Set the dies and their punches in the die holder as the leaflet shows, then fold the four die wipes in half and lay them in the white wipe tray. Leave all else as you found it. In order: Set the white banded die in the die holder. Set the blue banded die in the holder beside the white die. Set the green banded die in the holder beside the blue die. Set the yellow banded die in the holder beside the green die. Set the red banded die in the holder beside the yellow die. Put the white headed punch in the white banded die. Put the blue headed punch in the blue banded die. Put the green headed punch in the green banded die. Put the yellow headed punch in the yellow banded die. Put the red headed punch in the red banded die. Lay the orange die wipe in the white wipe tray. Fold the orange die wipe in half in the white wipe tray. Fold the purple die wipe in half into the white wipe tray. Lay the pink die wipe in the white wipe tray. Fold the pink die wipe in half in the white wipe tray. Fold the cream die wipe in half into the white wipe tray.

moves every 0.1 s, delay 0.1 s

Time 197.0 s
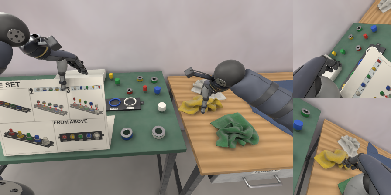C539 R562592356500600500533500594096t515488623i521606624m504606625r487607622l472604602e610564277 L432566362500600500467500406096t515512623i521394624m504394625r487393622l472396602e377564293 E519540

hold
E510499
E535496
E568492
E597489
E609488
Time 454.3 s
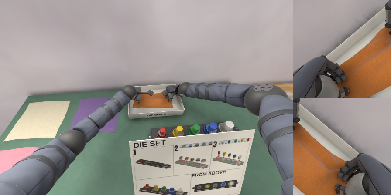C547 R537658394493600505478494597012t515534624i521561626m504561626r488561622l472564610e585569312 L489657389507600505494506400012t515467625i521440625m504439625r487439622l473436609e436607297 E500548

L500503500
R500503500 L500503500
L500503500
Rt501498501
R500504500
Rt501498500
Rt501497500 Lt500501500
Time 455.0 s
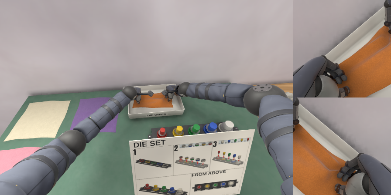C547 R537658394492600505478494597012t515534624i521561626m504561626r488561622l472564610e585569312 L489658390507600506494506400012t515467624i521440625m504439625r487439622l473436609e437608298 E500548

hold
R500503500
R500502501 Lt500501500
R500502503
R499502505
R499502506
R499502506
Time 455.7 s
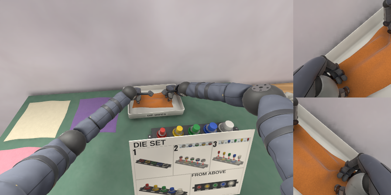C547 R537658395493600505478494597014t515531625i521561626m504561626r488561622l472564610e583570313 L489658390507600506494506400012t515467624i521440625m504439625r487439622l473436609e437608298 E500548

R499503505
R499503505
R499503506t500501500
R499503506
R499503506 Lt500502500
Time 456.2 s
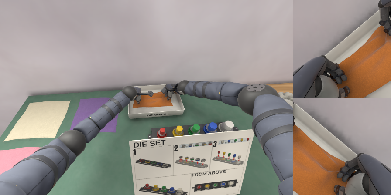C547 R536658398492600504478494597015t516531625i521561626m504561626r488561622l472564610e580570314 L489658390507600506494506400012t515467624i521440625m504439625r487439622l473436609e437608298 E500548

R499503506t500502500
R500503506 L500502501
R500503506t499502500 Lt500502501
hold
Lt500499500i500502500m500501500r500506500l500506500
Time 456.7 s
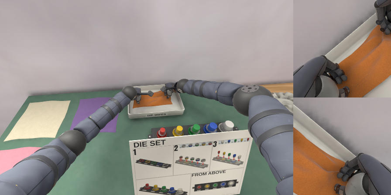C547 R536658400492600504478494597012t515533625i521561626m504561626r488561622l472564610e578572314 L489658390507600506494506400012t515467624i521440625m504439625r487439622l473436609e437607298 E500548

Lt501494498i500504499m500503499r500507500l500507500
Lt501492498i500505499
Lt500496499i500503499
Rt499500500
Rt499499500 Lt500502500i500499500r500501500l500501500
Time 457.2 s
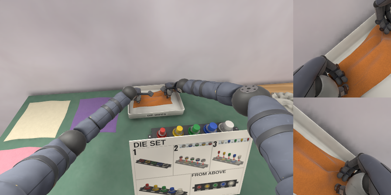C547 R536658400492600504478494597012t515534624i521561626m504561626r488561622l472564610e578572314 L489659390507600506494506400004t516462623i521444624m504442624r487446622l473444609e437608297 E500548

R500502501 Lt500503501i500498501m500500501
R500501501
R500498500 Lt499503501
R500495499 Ll500501500
R500492497t500499500 Lr500501500
R500492492499500500500t501500500
R501495487e512488499
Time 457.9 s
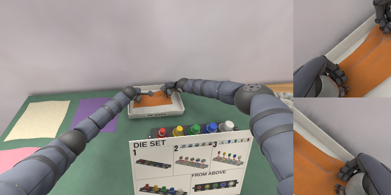C547 R536656399493600504478494597013t514533624i521561626m504561626r488561622l472564610e581569313 L489659389507600505494506400006t515464623i521442625m504442625r487447622l473445609e437607297 E500548

R501498485499500500500
R500500484498500500500 Lt500502501
R500500484
R501500484499500499500
R500500484498499500500
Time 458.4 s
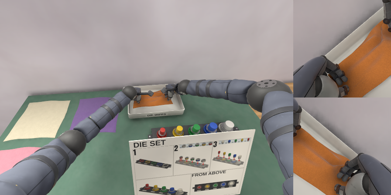C547 R536655391493600502478496598013t515533625i521561626m504561626r488561622l472564610e588565312 L489658390507600505494506400006t515464624i521442625m504442625r487447622l473445609e437607297 E500548

R500501485498499500500
R500504486 Ll500501500
R501507488499500500500
R500508493
R500508498
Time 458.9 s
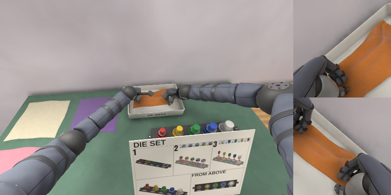C547 R536657383493600500478498597013t515533625i521561626m504561626r488561622l472564610e592566310 L489658390507600505494506400006t515464624i521442625m504442625r487447622l472446609e437607297 E500548

R500507499 Lt500501500
R500504500
hold
hold
R500503500
R500504501m500501500
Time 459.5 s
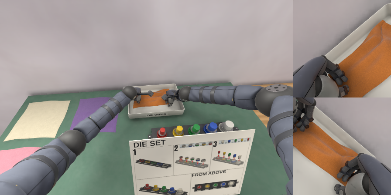C547 R536659383493600500478498597013t515533625i521561626m504560625r488561622l472564610e591568310 L489658390507600506494506400006t515464623i521442625m504442625r487447622l472446609e437607297 E500548

R500503502
R500503504
R499503506e492498504
R499503506
R499503506m500503502
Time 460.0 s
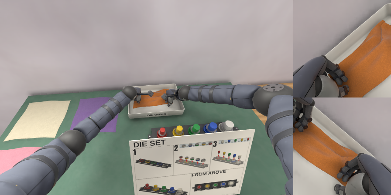C547 R536659385493600500478498597012t515532625i521560625m504560624r488561622l472564610e589567311 L489658390507600506494506400007t515464624i521442625m504442625r487447622l472446609e437608298 E500548

R499503505t499501500i500501500
R499503505
R499503505
R500503505m499504502
R500503506
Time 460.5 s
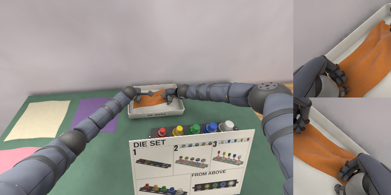C547 R535659388493600500478498597012t515533625i521561625m504559625r488561622l472564610e586567312 L489658390507600506494506400007t516464624i521442625m504442625r487447622l472446609e437608298 E500548

R499503506
R499503505t500500499m500505502
hold
hold
Rm500505502
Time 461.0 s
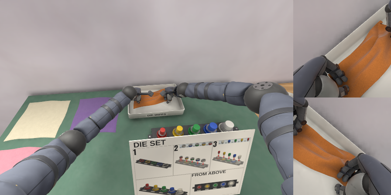C547 R535659390493600500478498597012t515533624i521561625m504560625r488561622l472564610e585568313 L489658390507600506494506400007t516464624i521442625m504442625r487447622l472446609e437608298 E500548

Rt500500501
Rm500505503
hold
R500501500
R500499500499500500500m500506503
R500497501
R500495504m500503501
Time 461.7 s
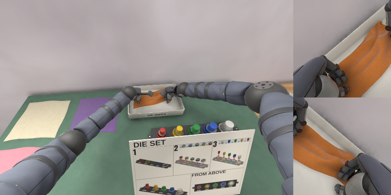C547 R535658390493600499478499597014t515533625i521561625m504564627r488561622l472564610e585567313 L489658390507600505494506400007t515464624i521442625m504442625r487447622l472446609e437607297 E500548

R500494508500501500500
R499495510502501500500m500496498
R499498511
R499500512502500500500m500496498
R499501512503500500500
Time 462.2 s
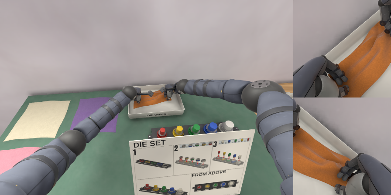C547 R535656395493600502479497598013t515533625i521561625m504562626r488561622l472564610e582567314 L489658390507600505494506400007t516464624i521442625m504442625r487447622l472446609e437607297 E500548

R500503510
R500505509502500500500
R500506506
R500507503
R500506501
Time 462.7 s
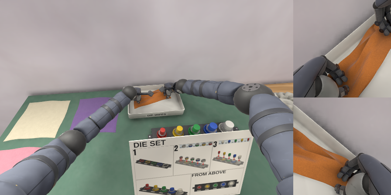C547 R535658399493600505479494597012t515533625i521561625m504560625r488561622l472564610e578571314 L489658390507600505494506400007t516464624i521442625m504442625r487447622l472446609e437607297 E500548

R500505500
hold
Rt501499500
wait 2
R501503497t501499500
R501503494e504497501
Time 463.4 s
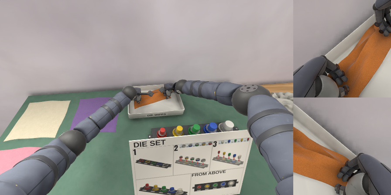C547 R535659399493600505479493597012t515534624i521561625m504560625r488561622l472564610e578571314 L489659390507600506494506400007t516464624i521442625m504442625r487447622l472446609e437608298 E500548

R501503493t501498500m500501500e505496500
R501503493
R502503493t500496501
R502502493
R502502493t499500500i500498499r500494500l500494500
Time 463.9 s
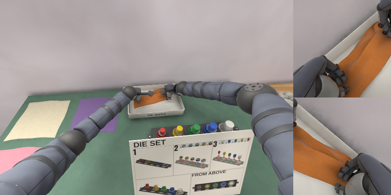C547 R535659396493600505479493597011t516534624i521561625m504561625r488561622l472564610e582569313 L489658390507600505494506400007t516464624i521442625m504442625r487447622l472446609e437607297 E500548

R501502493t500505499i500496499m500498500
R502502492t500509497i500494498m500497499
R502502492
R501502493t500504499i500498500
R501501494t500499501i500501501l500499500
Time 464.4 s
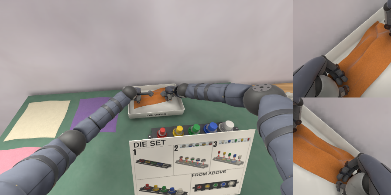C547 R536659392493600505479493597000t516542621i521555623m504559624r488556622l472558610e586569312 L489658390507600505494506400007t516464624i521442625m504442625r487447622l472446609e437607297 E500548

R501501493m500500501
R501501493t500497501r500499500
R502501494t500497501r500498500l501499500
R502502494
R501502496t500497501i500501500l500499500
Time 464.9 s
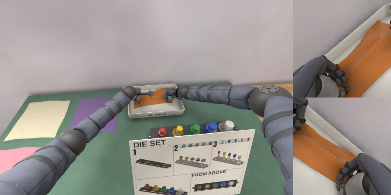C547 R537659389493600505479493597004t516539623i521556624m504559625r488554622l472557610e589570310 L489658390507600505494506400007t516464624i521442625m504442625r487447622l472446609e437607297 E500548

hold
Ri500501501
hold
R500501500t499497501
R500500500t499498501l500499500 L500500500
R500499500 L500498500
R500495500t500498501i500501500r500501500l500501500 L500495500t499502501r500498500l500498500
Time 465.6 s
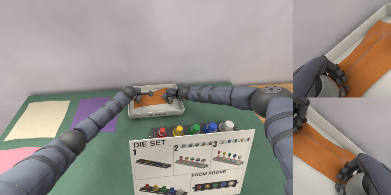C547 R537659388493600505479494597007t515537624i521557625m504559625r488554622l472555610e590569310 L489658389507600505494506400007t516464624i521442625m504442625r487447622l472446609e436607297 E500548

R500490500t500497500i500503500m500502500r500505500l500506500 L500490500t499503501i500498500m500498500r500494500l500494500
R500485501500499501500t500497500i500504500r500508500l500507500e503486501 L500486500i500496500m500497500r500491500l500492500
R500483500t500496500i500504500m500503500r500508500l500508500 L500484500500501501500t500503500i500495500m500496500r500491500l500491500
R501484501i500503500m500503500r500506500l501506500 L500484500t500503500
R501486501t500496500i500503500m500504500r500504500l501505500 L501486499500500500500t500503500i500497500m500497500r500496500l500495500
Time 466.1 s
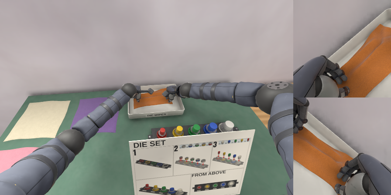C547 R537652388492600505478493597014t515532624i521561625m504561625r488562622l472563610e592564310 L489652389506600505494506400014t515468624i521438625m504438625r487438622l472437609e435606298 E500548

R501488501499500500500t500496500i500504500m500504500r500504500l500504500 L501488498t500504500i500497500m500497500r500497500l500496500
R501489502l500503500 L500489498i500497500m500496500r500497500l500496500
R500489502499500500500t500496500i500504500m500504500r500504500l500504500 L500489499499500500500t500505500i500496500m500496500r500496500l500496500
R500489502t500496500i500504500r500504500l500504500 L500489498m500496500l500497500
R500489502499500500500t500495500i500505500m500505500r500505500l500505500 L500489498499500500500t500505500i500495500m500496500r500496500l500496500
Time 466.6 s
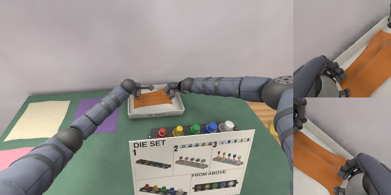C547 R537646389492600504478495597024t515527624i521567625m504567625r488567622l473569610e593559310 L490646388506600505494505400024t515473624i521434625m504433625r487433622l472431609e434605299 E500548

R501489501i500503500 L500490498m500497500r500497500
R501489502499500500500t500495500i500504500m500505500r500504500l500504500 L501489498499500500500t500505500i500495500m500495500r500495500l500495500
R501489502i500503500r500503500 L500489498
R500489502499500500500t500495500i500505500m500505500r500505500l500505500e497490503 L500489498t500505500i500495500m500495500r500495500l500495500
R500489502m500503500 L500490498499500500500i500497500
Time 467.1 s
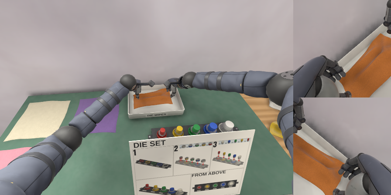C547 R538640390492600502478496598037t515521624i521572625m504573625r488573622l472575610e593555311 L490640387506600503494504400037t515479624i521427625m504427625r487427622l472425609e433604300 E500548

R500491502499500499500t500496500i500504500m500504500r500504500l500504500 L500491499t500504500i500496500m500496500r500496500l500496500
R501493501i500503500l500503500 L501493499i500497500r500497500l500497500
R500495501 L501495499
R501497500 Lt501501500
L500499499
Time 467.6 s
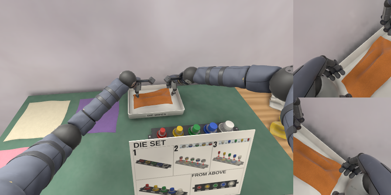C547 R538636390493600501478498598046t514517624i521577625m504578625r488578622l472580610e593552311 L490636387506600503494503400045t514483624i521423625m504423625r487422622l472420610e433603301 E500548

R500500500
hold
hold
R500501500l500499499
R500502501t501501500r500498500l500498499 L500500500
R499504502t501506500i500497500m500499500
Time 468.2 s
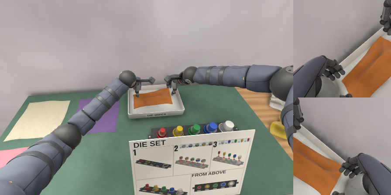C547 R538636391493600501478498598046t514517624i521578625m504578625r488578622l472579609e593553311 L490636386506600503494503400046t515483624i521422625m504423625r487422622l472420610e433603300 E500548

R498506503t500504500m500497500r500497500l500497500
R498508504t500507499i500496500m500498500r500497500l500497500
R499509505501500500500t501517496i500490498m500494499r500495500l500495500
R499510505t500502500i500495500m500496500
R499511505501500500500t500501501i500496500m500496500r500495500l500495500
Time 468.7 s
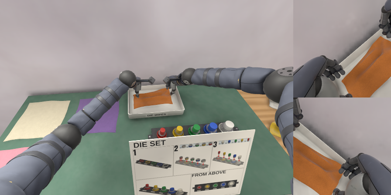C547 R537640393493600501478497598027t515529623i521570625m504573625r488572622l472574609e590556312 L490636386506600503494503400046t515483624i521422625m504423625r487422622l472420610e433603300 E500548

R498510505i500499501m500496501
R498510505t500501501i500496501m500496501r500495500l500495500
R497510506501500500500t500503500i500496500m500496500
R496509506t500504500i500495500m500495500r500495500l500495500
R494509505t500504499i500496499m500498499
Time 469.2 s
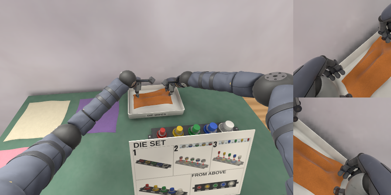C547 R536646396493600502478496597023t515528624i521565626m504567625r488566622l472568609e585561313 L490636386506600503494503400046t515483624i521422625m504423625r487422622l472420610e433603301 E500548

R491509506t501513496i500492498m500496499r500496500l500496500
R490509506t500502500i500499500m500498500
R489509505t501508498i500495499m500497500r500496500l501496500
R489508505t499495502i500500501
R489509505t500500501i500498500m500496500r500497500l500497500
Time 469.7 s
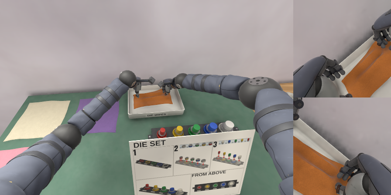C547 R531651399493600502478496597009t516537623i521559625m504563625r488561622l472563609e578567315 L490636386506600503494503400046t515483624i521422625m504423625r487422622l472420610e433603300 E500548

R491511504t499499502i500499501m500496501
R495513503t500500501i500500501m500498500e487509501
R498511502t501509497i500494498m500498499e491507500
R499509501t500501500i500499500m500499500r500499500l500499500e494506499
R500506500i500499500m500500501r500497500l500497500
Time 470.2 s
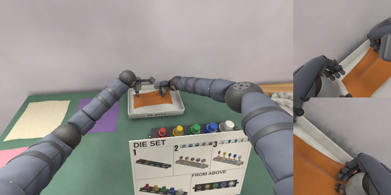C547 R528657401493600502478496597004t516538623i521556625m504559625r488558622l472560609e572571315 L490635386506600503494503400046t515483624i521422625m504423625r487422622l472420610e433603300 E500548

R500503500t500502500i500499500m500499500r500495500l500495500
R499501500t501511497i499494498m500497499r500495500l501495500
Rt501511496
R500500500t500505498i500497499r500498500
Rt500501500i500499500r500498500l500498500
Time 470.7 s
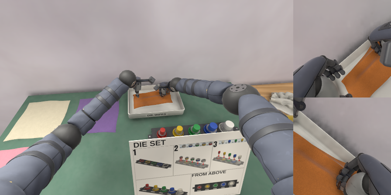C547 R527658401493600503478496597000t515543622i521554624m504556624r488553622l473555609e571572315 L490635386506600503494503400046t515483624i521422625m504423625r487422622l472420610e433603301 E500548

Rt500498501m500501500
hold
Rt500498500i500499500
Rt500498500
Rt500498501i500501501
R500501499i500501500
R500501498t500499501m500500501
R500501495
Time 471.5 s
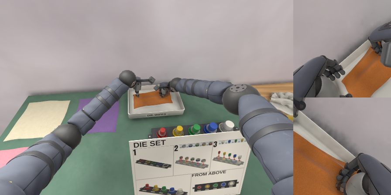C547 R528658400493600503478496597001t515540624i521554625m504557625r488551622l472553609e571572315 L490635386506600503494503400046t515483624i521422625m504423625r487422622l472420610e433603301 E500548

R501501493
R501501493
R501501493r500499500
R501501492
R501501492
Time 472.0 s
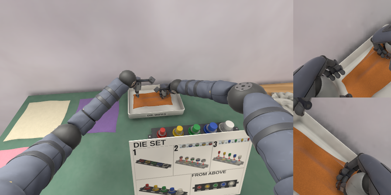C547 R528658397493600503478496597001t515540624i521554625m504557625r488551622l472553609e575570315 L490635387506600503494503400046t515483624i521422625m504423625r487422622l472420610e433603301 E500548

R501501492
R501501492
R501501493
R501501493
R501501493
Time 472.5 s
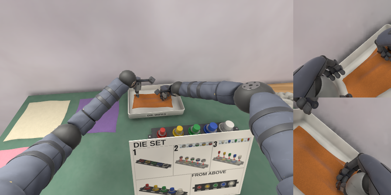C547 R528658393493600503478496597001t515540624i521554625m504557625r488550622l472553609e579569314 L490635387506600503494503400046t515483624i521422625m504423625r487422622l472420610e433603301 E500548

R500501492
R501501492
R501501494e504497499
hold
R500501499
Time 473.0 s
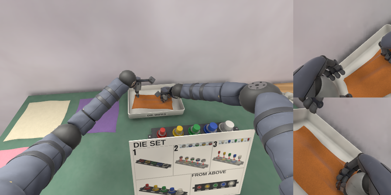C547 R528658390493600503478496597001t515540624i521554625m504557625r488550622l472553609e582568314 L490635387506600503494503400046t515483624i521422625m504423625r487422622l472420610e433603301 E500548

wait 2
R500500499
R500498499 L500501501
R500495500t500498500i500501500r500502500l500501500 L499502502
R500492501t500496501i500503501m500502500r500506500l500506501 L499502503
R501489501t500496501i500504501r500508500l499507500 L499504504
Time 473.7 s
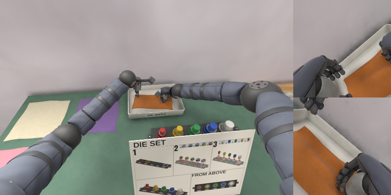C547 R528657389493600503478496597002t515539624i521555625m504557625r488551622l472553609e583567313 L490636387506600503494503400046t515483624i521422625m504423625r487422622l472420610e433603301 E500548

R501487501t500495501i500505501m500503500r500508500l500508500 L499505505
R502488502t500496500i500504500m500503500r500506500l500506500 L499505505
R503490503 L499505505i500501500
R503492503t500496500i500504500m500504500r500504500l500504500 L499505505
R504493504t500497500i500502500m500502500 L499504505501500499500t500499500i500500501r500501500l500501500
